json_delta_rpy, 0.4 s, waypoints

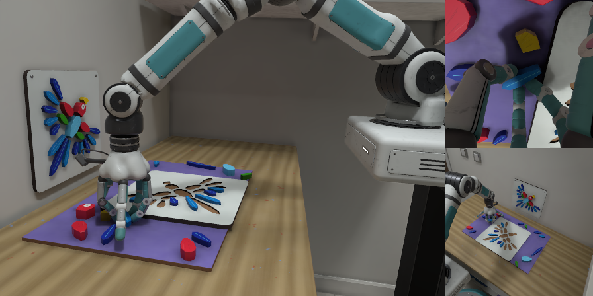R 654 185 31, 0 0 -100, -78 -63 0, 20, tips 0 -17 147, 110 -36 132, 10 15 146, -11 15 147, -109 -36 132. Base. Camera 335 817 350, 17 -96 -23, -98 -18 5

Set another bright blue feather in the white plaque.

{"arm": {"position": {"x": -21.9, "y": -48.4, "z": 22.8}, "rotation": {"roll": -0.1, "pitch": 0.1, "yaw": 16.8}, "grip": 0.10, "thumb": {"thumb_x": 0.0, "thumb_y": 2.4, "thumb_z": -1.1}, "index": {"index_x": 0.9, "index_y": -0.1, "index_z": -0.8}, "middle": {"middle_x": -0.1, "middle_y": -1.0, "middle_z": -0.5}, "ring": {"ring_x": 0.3, "ring_y": -2.1, "ring_z": -0.7}, "little": {"little_x": -0.4, "little_y": 0.0, "little_z": -0.4}}, "base": {"forward": -0.1, "left": 0.2, "turn_left": 0.0}}
